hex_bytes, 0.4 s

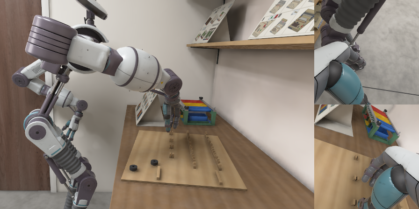R 82 344 1045, 1 100 0, 39 0 92, 37, tips 21 29 154, 33 87 154, 9 87 155. L -647 661 1653, -62 78 8, -40 -39 83, 119, tips 21 14 152, 30 -130 154, 6 -130 154. Base. Camera 1280, 1 23 97, 100 -6 0

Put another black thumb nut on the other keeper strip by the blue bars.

7DC32D8E87FC8015E6B10800800800800800800800800800800800800800800800000800800800800800800800800800800800800
